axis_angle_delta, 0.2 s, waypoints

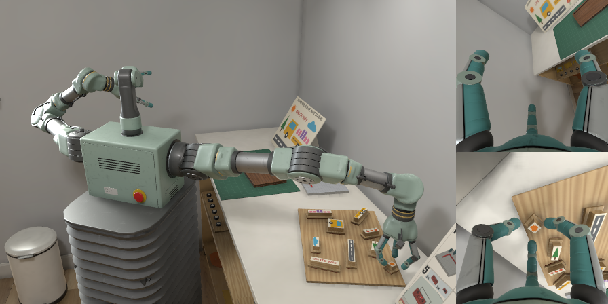R 37 -834 49, 0 0 -100, 53 85 0, 46, tips 0 -30 146, 27 16 146, -27 16 146. L 438 189 365, 77 -52 -37, -64 -64 -43, 142, tips 0 82 147, 71 -41 147, -71 -41 147. Base. Camera -1076 -716 846, 86 31 -40, 33 -94 -1

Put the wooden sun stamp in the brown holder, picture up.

right position: 0.1 0.3 0.0; rotation: -0.07 -0.08 -0.99 5.9; gripper: 4.6; thumb: 0.0 0.0 0.0; index: 0.0 0.0 0.0; middle: 0.0 0.0 0.0
left position: 0.0 0.0 0.0; rotation: -0.76 -0.65 -0.04 0.1
base: 0.0 0.0 0.0
